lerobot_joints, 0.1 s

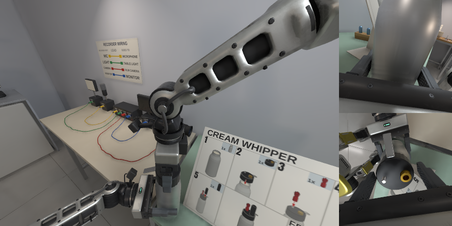R joints 142 10 -129 115 -44 54 171, 334 -32 210, 0 0 -100, 99 -17 -1, 87. L joints 32 36 -67 97 -36 44 -105, 331 -48 80, -15 -99 1, -99 15 0, 78. Torso joints 478. Base. Camera 131 -11 499, 88 -11 -47, -12 -99 0
{"right_j1.pos": 141.7, "right_j2.pos": 9.7, "right_j3.pos": -129.1, "right_j4.pos": 115.0, "right_j5.pos": -43.9, "right_j6.pos": 53.9, "right_j7.pos": 170.5, "right_grip.pos": 79, "left_j1.pos": 32.0, "left_j2.pos": 35.7, "left_j3.pos": -67.1, "left_j4.pos": 96.5, "left_j5.pos": -35.5, "left_j6.pos": 44.4, "left_j7.pos": -104.7, "left_grip.pos": 71, "t1.pos": 477.7, "forward.pos": 0.0, "left.pos": 0.0, "turn_left.pos": 0.0}

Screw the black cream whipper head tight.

{"right_j1.pos": 142.1, "right_j2.pos": 10.8, "right_j3.pos": -127.6, "right_j4.pos": 114.7, "right_j5.pos": -44.0, "right_j6.pos": 55.9, "right_j7.pos": 167.3, "right_grip.pos": 84, "left_j1.pos": 32.1, "left_j2.pos": 35.7, "left_j3.pos": -67.1, "left_j4.pos": 96.6, "left_j5.pos": -35.5, "left_j6.pos": 44.3, "left_j7.pos": -104.4, "left_grip.pos": 62, "t1.pos": 477.8, "forward.pos": -0.3, "left.pos": 0.0, "turn_left.pos": 0.0}
